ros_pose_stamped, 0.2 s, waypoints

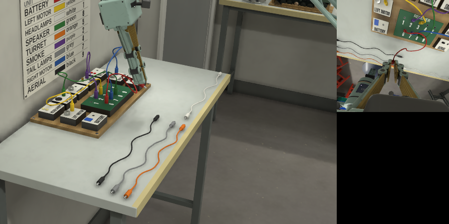R 854 -237 940, -31 -4 -95, 13 -99 0, 11. Camera 309 1178 1577, 27 -86 -44, -94 -34 8
pose: {position: {x: 0.8545, y: -0.2371, z: 0.9396}, orientation: {x: 0.985, y: 0.067, z: -0.159, w: 0.010}}
gripper: {position: 0.0105}

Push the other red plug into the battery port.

pose: {position: {x: 0.8741, y: -0.2175, z: 0.9461}, orientation: {x: 0.986, y: 0.165, z: -0.032, w: 0.003}}
gripper: {position: 0.0000}
